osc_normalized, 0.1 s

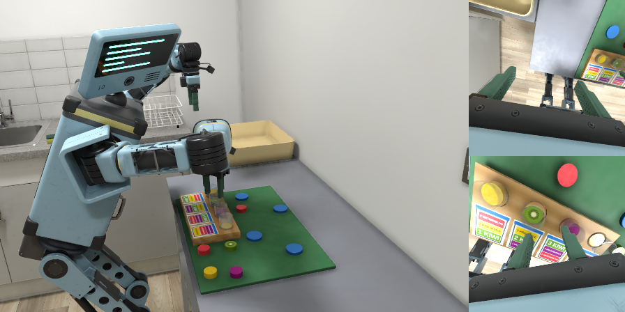R 395 -141 101, 0 0 -100, 62 -78 0, 48. L 398 217 327, 0 0 -100, 0 -100 0, 100. Base. Camera 170 -1415 717, 22 91 -35, 97 -25 -4

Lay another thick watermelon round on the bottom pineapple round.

[-0.046, -0.130, 0.000, 0.001, -0.001, 0.013, 0.13, 0.000, 0.000, 0.000, 0.000, 0.000, 0.000, -0.82, 0.000, 0.000, 0.000]
